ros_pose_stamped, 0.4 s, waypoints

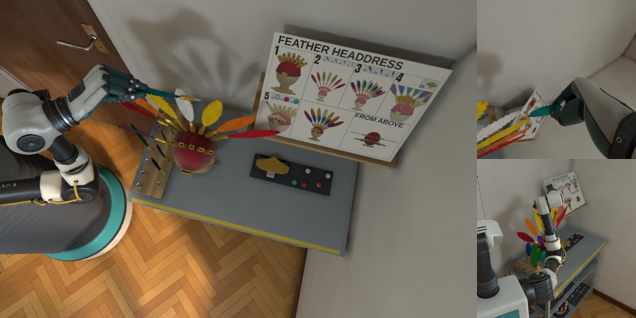R 544 -468 600, 67 -49 -55, 67 11 73, 0, tips 15 38 124, 17 51 125, 7 44 63, -10 42 56, -22 42 51. Base. Camera 431 -827 1171, 22 18 -96, 65 -76 1
pose: {position: {x: 0.5439, y: -0.4676, z: 0.5999}, orientation: {x: 0.659, y: 0.583, z: 0.102, w: 0.464}}
gripper: {position: 0.0000}
thumb: {thumb_x: 0.0151, thumb_y: 0.0379, thumb_z: 0.1237}
index: {index_x: 0.0167, index_y: 0.0507, index_z: 0.1254}
middle: {middle_x: 0.0066, middle_y: 0.0444, middle_z: 0.0628}
ring: {ring_x: -0.0103, ring_y: 0.0418, ring_z: 0.0562}
little: {little_x: -0.0218, little_y: 0.0417, little_z: 0.0512}
base: {forward: 0.0000, left: 0.0000, turn_left: 0.000}

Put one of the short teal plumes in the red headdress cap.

pose: {position: {x: 0.5233, y: -0.4786, z: 0.5659}, orientation: {x: 0.625, y: 0.679, z: 0.060, w: 0.381}}
thumb: {thumb_x: 0.0160, thumb_y: 0.0480, thumb_z: 0.1204}
index: {index_x: 0.0186, index_y: 0.0400, index_z: 0.1214}
middle: {middle_x: 0.0066, middle_y: 0.0444, middle_z: 0.0627}
ring: {ring_x: -0.0096, ring_y: 0.0413, ring_z: 0.0564}
little: {little_x: -0.0211, little_y: 0.0409, little_z: 0.0519}
base: {forward: 0.0005, left: 0.0001, turn_left: -0.001}
